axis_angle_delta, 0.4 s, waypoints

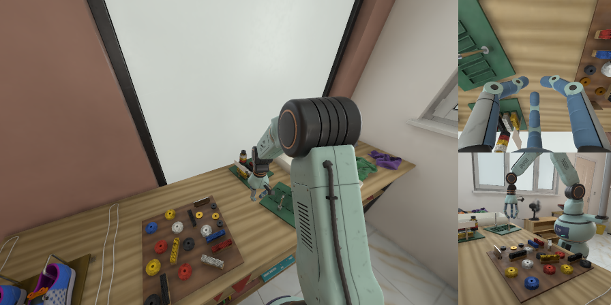R 432 -165 165, -2 0 -100, 49 87 -1, 24, tips 0 -20 147, 17 10 147, -17 10 147. Base. Camera 48 172 780, 73 -36 -58, -44 -90 0

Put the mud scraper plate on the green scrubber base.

position: 9.3 11.1 -2.3; rotation: 0.56 -0.70 0.45 0.4; gripper: 2.4; index: 0.0 0.0 0.0; middle: 0.0 0.0 0.0
base: 0.0 0.0 0.0
